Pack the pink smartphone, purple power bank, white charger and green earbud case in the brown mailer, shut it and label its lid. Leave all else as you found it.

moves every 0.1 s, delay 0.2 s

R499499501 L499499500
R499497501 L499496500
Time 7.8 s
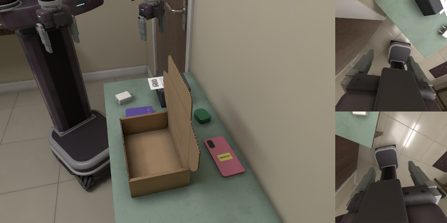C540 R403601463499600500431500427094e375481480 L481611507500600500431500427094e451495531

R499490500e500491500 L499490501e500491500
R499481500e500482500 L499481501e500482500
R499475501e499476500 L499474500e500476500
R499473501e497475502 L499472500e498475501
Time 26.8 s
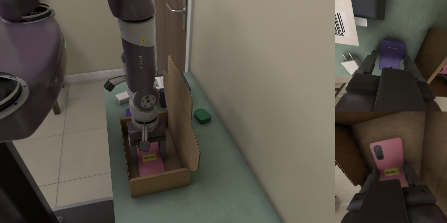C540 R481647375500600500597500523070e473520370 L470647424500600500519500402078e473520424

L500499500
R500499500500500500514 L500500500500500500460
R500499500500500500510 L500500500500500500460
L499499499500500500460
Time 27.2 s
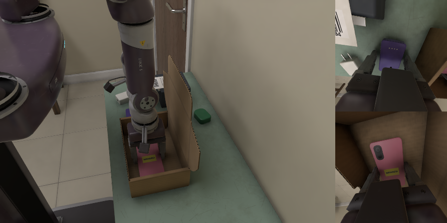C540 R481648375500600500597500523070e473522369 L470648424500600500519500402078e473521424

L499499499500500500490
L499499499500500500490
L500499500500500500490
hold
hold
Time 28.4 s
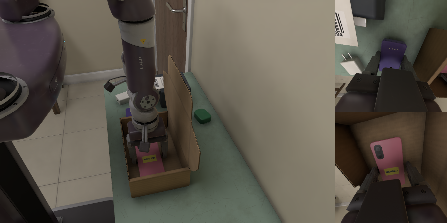C540 R481648375500600500597500522080e473521370 L470647424500600500519500402057e473520424

R501450492500503500500 L505454479
R502452486500503500500 L506457473500499500500
R502468488 L504472479
R500489494 Le491491494
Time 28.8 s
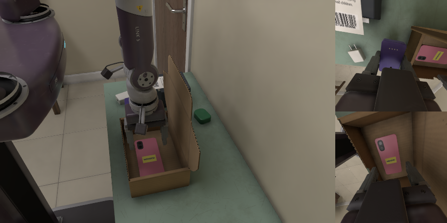C540 R482629373501600500598499518080e473505368 L472630418500600500520500402057e469505420

R500496495499501501460 L500497495
R505487479499502501460 L503490479
R509478461500502500469 L505483459500499500500
R509476450500502500500 L504488447
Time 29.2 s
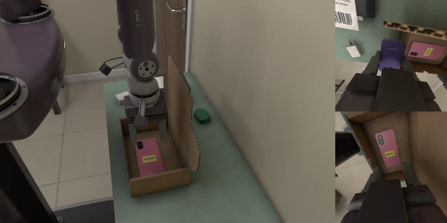C540 R482623369500600500599500516047e474497365 L473625413500600500520500402057e466499415

R507480448500503500500 L504498446
R506484456500503500500 L507504458
R505487467 L510504474
R504487473499502500500 L512503483499499499500
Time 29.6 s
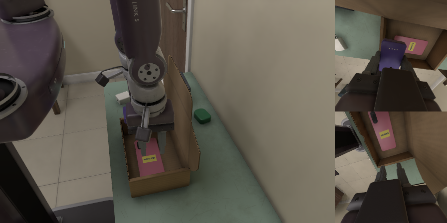C540 R486614350500600501599500512032e475488349 L475622393500600501521501402057e462496400

R504486473 L511504486
R511478468499502500500 L508506490
R519471465499503500500 L506507494500500500500
R525471471499503500500
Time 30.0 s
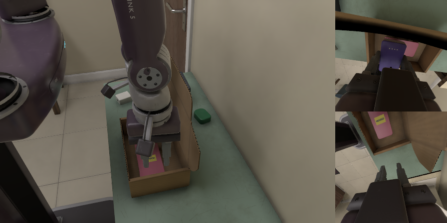C540 R489608339500600501599500510032e474483338 L480625386500600500522500402057e462500395

R525478481499503500500 L501501500
R517492492
R507504498
R501507500
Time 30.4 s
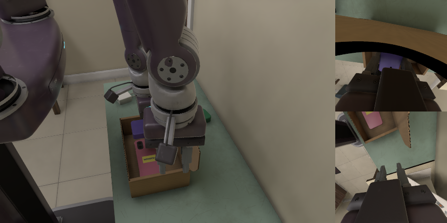C540 R499598328500600501600500506032e470477330 L482627385500600501522500402057e463502394

R499502500
hold
hold
hold
